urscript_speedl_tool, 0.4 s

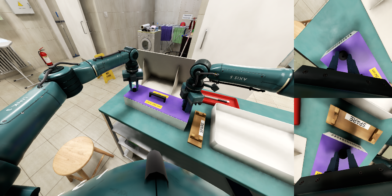R 197 372 339, 0 100 0, 13 0 -99, 25. L -80 369 498, 0 100 -1, 98 0 18, 25. Base. Camera 463, 0 67 74, 100 0 0

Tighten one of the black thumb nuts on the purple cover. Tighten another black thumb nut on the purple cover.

speedl(in_tool([0.000, 0.000, 0.000, 0.00, 0.00, 0.10]), a=5) # right
rq_move(217) # right
speedl(in_tool([0.000, 0.002, 0.000, 0.00, 0.01, 0.11]), a=5) # left
rq_move(217) # left
set_base([0.000, 0.000, 0.000])
